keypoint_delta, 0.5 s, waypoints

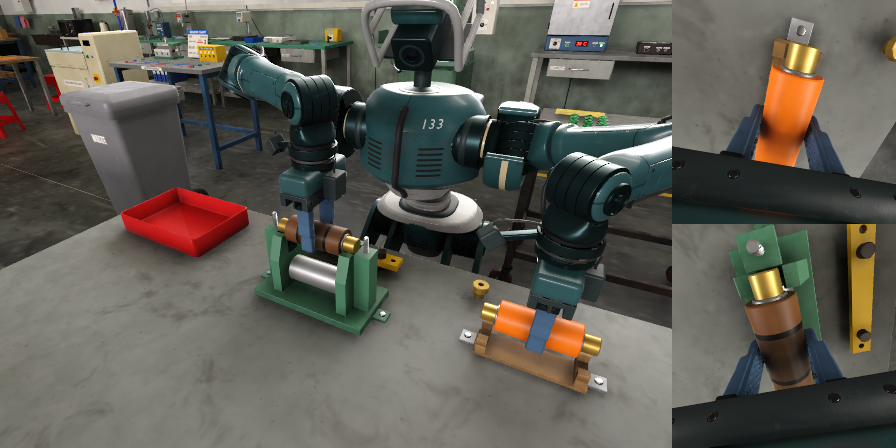R -36 323 529, 0 100 0, 50 0 86, 44. L 260 386 381, 0 100 2, 51 -1 86, 43. Base. Camera 1294, -1 50 87, 100 2 0

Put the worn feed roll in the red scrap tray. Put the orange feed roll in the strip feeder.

R487437510506500508496500491 L481432521495499490505499507 B500500500
